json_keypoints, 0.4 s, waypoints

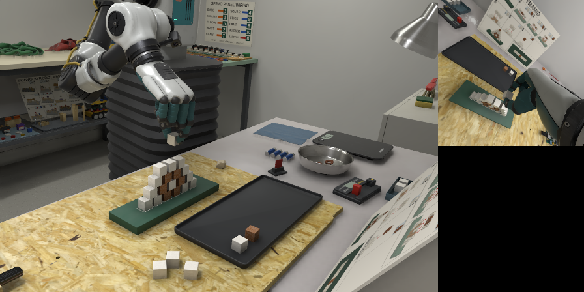R 530 -384 167, 0 -1 -100, 99 15 0, 6, tips 16 31 124, 16 61 126, 7 45 63, -10 43 56, -22 42 51. Base. Camera 1059 -803 399, -65 67 -35, 70 71 6
{"arm": {"points": [530.4, -382.3, 286.7, 517.2, -385.4, 166.8, 543.3, -381.6, 166.7], "thumb": [15.7, 31.4, 124.1], "index": [15.7, 61.0, 125.5], "middle": [6.6, 44.6, 63.0], "ring": [-10.1, 43.2, 55.7], "little": [-22.1, 42.1, 50.6]}, "base": [0.0, 0.0, 0.000]}

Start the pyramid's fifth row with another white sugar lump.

{"arm": {"points": [522.3, -396.2, 275.6, 512.1, -398.5, 155.7, 531.9, -395.6, 155.6], "thumb": [16.2, 43.1, 120.5], "index": [17.8, 49.7, 121.4], "middle": [6.6, 44.1, 63.6], "ring": [-10.4, 42.6, 55.9], "little": [-21.8, 42.1, 50.6]}, "base": [0.0, -0.1, 0.000]}
